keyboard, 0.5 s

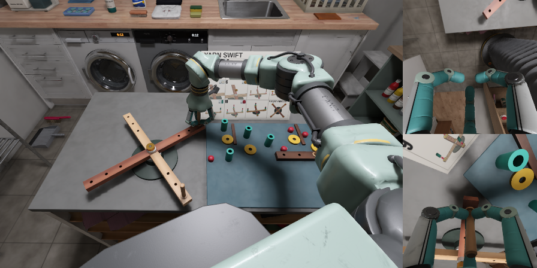R -10 562 529, -3 100 -4, 26 -3 -97, 7, tips 0 -11 131, 10 6 132, -10 6 132. L -434 335 121, 0 100 0, 91 0 42, 22, tips 0 19 133, 17 -10 133, -16 -10 133. Base. Head -24 50. Camera 629, 0 77 64, 100 0 0

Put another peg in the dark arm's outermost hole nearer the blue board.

R> i1 q14 x7
